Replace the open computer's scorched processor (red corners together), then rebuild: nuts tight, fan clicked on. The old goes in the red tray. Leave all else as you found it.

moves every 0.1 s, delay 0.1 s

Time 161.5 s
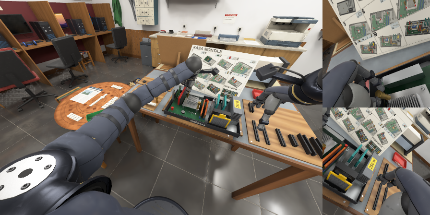C542 R584564310500600500543500590096t515488623i521606624m504606625r487607622l472604602e630534233 L542590385500600501483501401000t507464624i524445625m507456570r490459562l478460556e468572333

Lt511489496i496510495
Li497511496
Lt510487496
Li499512496
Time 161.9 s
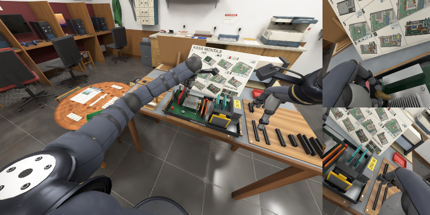C542 R584564310500600500543500590096t515488623i521606624m504606625r487607622l472604602e630534233 L542590385500600501483501401002t511466624i519442625m507456570r490459562l478460556e468572333

Lt503502500i498498500
Lt502505500i499495500
Lt500505500i501495500
Lt495502500i505498500
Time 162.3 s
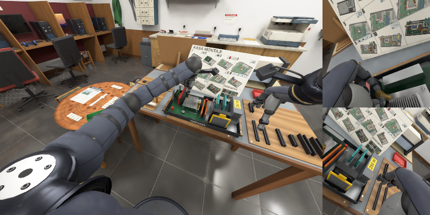C542 R584564310500600500543500590096t515488623i521606624m504606625r487607622l472604602e630534233 L542590385500600501483501401006t516469625i515439626m507456570r490459562l478460556e468572333

Lt489498500i510502500
Lt487494500i511505500
Lt491493499i508507499
Lt499491499i501508499
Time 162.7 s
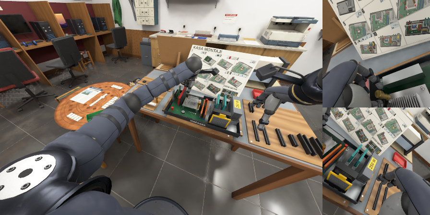C542 R584564310500600500543500590096t515488623i521606624m504606625r487607622l472604602e630534233 L542590384500600501483501401006t506469625i525439626m507456570r490459562l478460556e468572333

Lt507489498i496511497
Lt510488498i493512496
Lt511493499i495508497
hold
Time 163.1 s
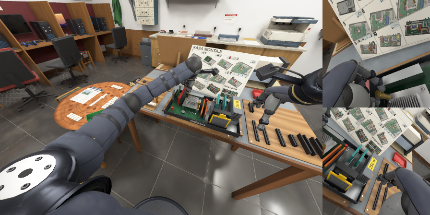C542 R584564310500600500543500590096t515488623i521606624m504606625r487607622l472604602e630534233 L542590384500600501483501401000t505462624i526446625m507456570r490459562l478460556e468572333

Lt511493498i497508497
Lt511492497i497508496
Lt511491497i496509496
Lt511490497i496510496
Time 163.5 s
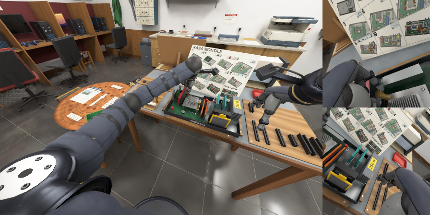C542 R584564310500600500543500590096t515488623i521606624m504606625r487607622l472604602e630534233 L542590385500600501483501401000t507464624i523444626m507456570r490459562l478460556e468572333

Lt511488496i496510496
hold
hold
Lt503501500i498499500
